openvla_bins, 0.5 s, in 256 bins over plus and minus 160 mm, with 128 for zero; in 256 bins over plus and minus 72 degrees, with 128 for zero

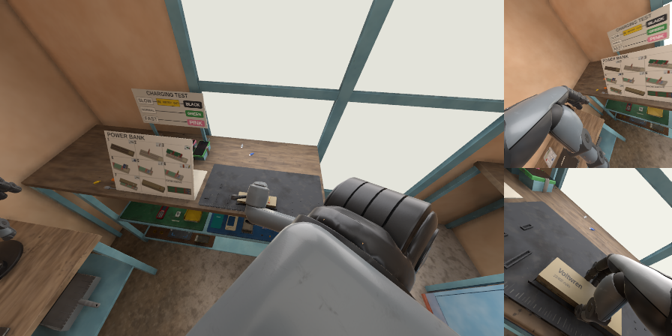R 23 143 797, 2 66 75, 15 -74 65, 43, tips 17 16 124, 26 75 125, 6 75 124, -14 43 56. L -466 80 317, 0 66 75, 70 54 -47, 96, tips 17 13 122, 29 -106 123, 6 -107 125, -18 -107 121. Base. Head -44 49. Camera 1580, 0 -66 -75

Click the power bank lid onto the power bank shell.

128 129 130 128 128 128 74 128 128 128 128 128 128 128 128 128 128 128 128 128 128 128 128 128 128 255 128 128 128 128 128 128 128 128 128 128 128 128 128 128 128 128 128
